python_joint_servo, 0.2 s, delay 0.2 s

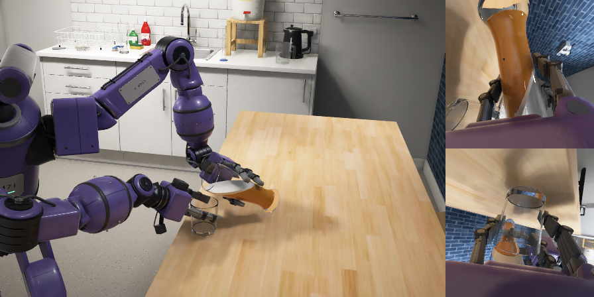R joints 113 6 -84 96 -142 32 -130, 328 478 976, 0 87 -49, -100 0 0, 73. L joints 47 131 -107 120 -88 -80 127, 362 581 1032, 99 1 -10, 8 50 86, 67. Torso joints 414. Camera 1446 -234 1680, -77 52 -36, 55 83 2
right.servo_j([1.967, 0.109, -1.474, 1.668, -2.482, 0.552, -2.267])
right.gripper.move(0.073)
left.servo_j([0.828, 2.286, -1.864, 2.097, -1.538, -1.389, 2.215])
left.gripper.move(0.067)
torso.move(0.414)

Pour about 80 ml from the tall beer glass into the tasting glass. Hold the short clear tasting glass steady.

right.servo_j([1.966, 0.110, -1.473, 1.670, -2.485, 0.554, -2.266])
right.gripper.move(0.054)
left.servo_j([0.860, 2.299, -1.884, 2.109, -1.533, -1.396, 2.092])
left.gripper.move(0.048)
